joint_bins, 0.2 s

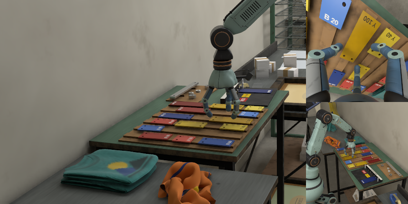R joints -19 6 115 -5 48 -68, 372 129 47, 0 0 -100, -1 100 0, 78, tips 0 -47 147, 40 24 147, -41 24 147. Torso joints 130. Base. Camera -177 1688 559, 45 -85 -27, -89 -45 -7

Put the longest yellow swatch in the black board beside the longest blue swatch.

129 132 131 128 122 128 140 128 128 128 128 128 128 128 128 128 128 128 128 128
